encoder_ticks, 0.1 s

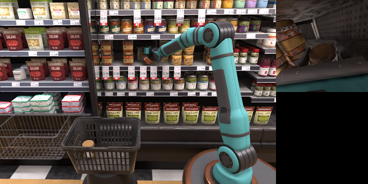R joints 64 19 97 -24 -29 -157, 525 -857 985, 60 -80 2, -80 -60 -3, 71. Camera 523 729 1328, 2 -90 -43, -100 -2 -1
2778,2267,3150,1779,1714,259,71

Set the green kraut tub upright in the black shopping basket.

2788,2235,3193,1634,1674,392,64
